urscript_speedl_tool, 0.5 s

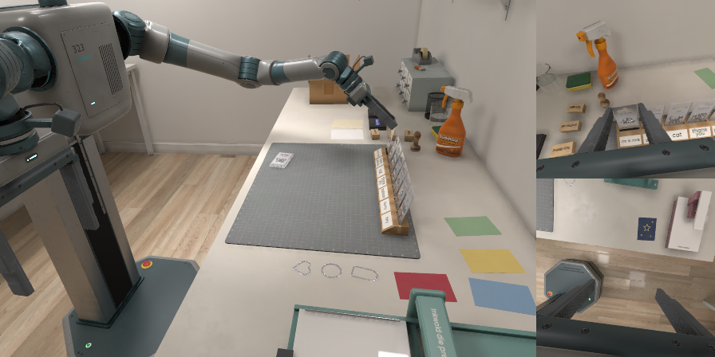R -328 323 402, 0 100 0, -22 0 -98, 128. L 368 432 1097, 70 69 -18, -20 -5 -98, 53. Base. Camera 564, -4 49 87, 100 7 0

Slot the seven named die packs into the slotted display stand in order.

speedl(in_tool([0.000, 0.000, 0.000, 0.00, 0.00, 0.00]), a=5) # right
rq_move(0) # right
speedl(in_tool([-0.010, -0.001, 0.007, 0.00, 0.00, 0.00]), a=5) # left
rq_move(161) # left
set_base([0.000, 0.000, 0.000])
